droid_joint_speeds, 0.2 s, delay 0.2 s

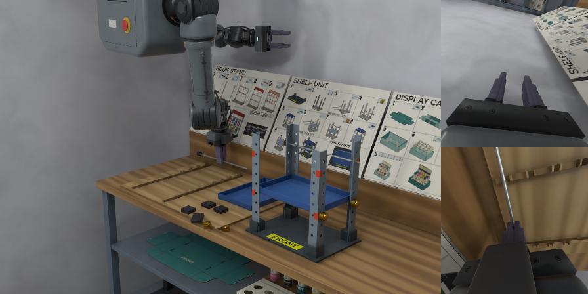R joints 4 -1 -49 82 2 -82 130, 341 48 56, 7 1 -100, -99 -11 -7, 5. L joints 50 36 -62 102 -11 3 150, 579 -50 510, 43 -90 0, 0 0 -100, 36. Torso joints 680. Base. Camera -951 -1695 754, 57 77 -28, 80 -60 -1

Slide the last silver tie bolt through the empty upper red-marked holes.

[-0.10, 0.23, 0.12, 0.51, 0.02, -0.25, -0.09, 1.00, -0.07, 0.04, -0.02, -0.03, 0.04, 0.10, -0.10, 0.56, 0.000, 0.000, 0.000, 0.00]
